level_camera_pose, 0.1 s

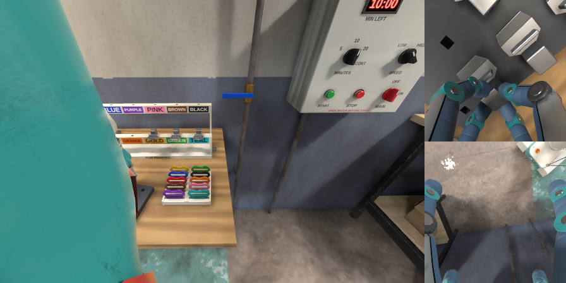R 503 -65 -1, 0 100 0, -58 0 82, 126, tips 0 -73 123, 72 0 123, 0 72 123, -72 0 123. L -286 406 353, -1 100 1, -98 -1 19, 13, tips 0 13 122, 15 0 122, 0 -13 122, -13 0 122. Base. Head 55 35. Camera 455, 0 57 82, 100 0 0
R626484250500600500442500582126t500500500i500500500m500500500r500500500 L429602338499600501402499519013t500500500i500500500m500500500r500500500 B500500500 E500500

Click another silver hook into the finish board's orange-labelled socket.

L428595339499600501402499519000t500468473i459500458m500540458r542500455
